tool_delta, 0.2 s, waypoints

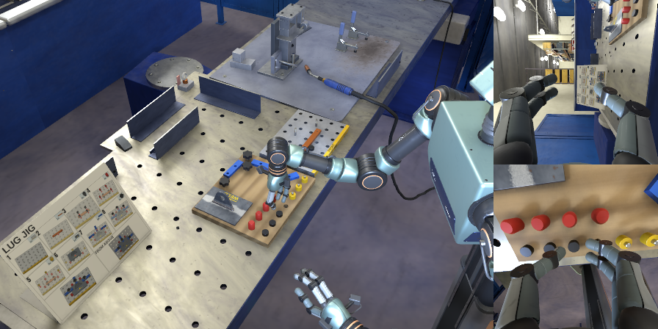R 71 1215 1144, 1 100 0, 57 -1 82, 29, tips 0 -24 145, 12 23 146, -12 23 147. L 107 1027 681, -63 -2 77, -5 100 -2, 55, tips 0 37 145, 12 -35 146, -12 -35 146. Base. Camera 1283, -2 67 74, 100 3 0

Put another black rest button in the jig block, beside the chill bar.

R483404509501501495499t500500500i500500501m500500500 L500500500500500500501t500499499i500500500m500500500 B500500500
